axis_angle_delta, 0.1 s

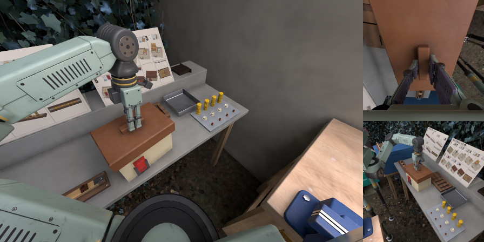R 585 65 207, -7 14 -99, -88 -47 0, 23. Base. Camera 233 -21 547, 66 -18 -73, -26 -96 0

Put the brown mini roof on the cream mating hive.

position: 0.0 0.0 -0.6; rotation: 0.07 0.63 -0.78 0.3; gripper: 2.1
base: 0.0 0.0 0.0
